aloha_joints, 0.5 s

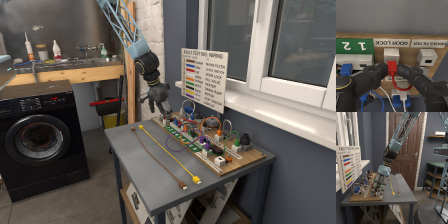R joints -35 59 -27 107 -81 -19 16, 754 158 63, 33 6 -94, -4 100 5, 9, tips 0 -17 175, 30 102 173, 0 15 178, -30 94 176. Torso joints 650. Base. Camera 354 -707 447, 40 84 -36, 90 -44 -2
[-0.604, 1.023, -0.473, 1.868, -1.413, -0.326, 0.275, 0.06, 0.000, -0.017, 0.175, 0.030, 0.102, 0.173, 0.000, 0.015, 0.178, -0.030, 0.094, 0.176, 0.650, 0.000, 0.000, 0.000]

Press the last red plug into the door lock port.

[-0.601, 1.030, -0.469, 1.866, -1.404, -0.326, 0.266, 0.00, 0.000, -0.005, 0.170, 0.030, 0.101, 0.174, 0.000, -0.004, 0.169, -0.030, 0.093, 0.176, 0.649, 0.000, 0.000, 0.000]
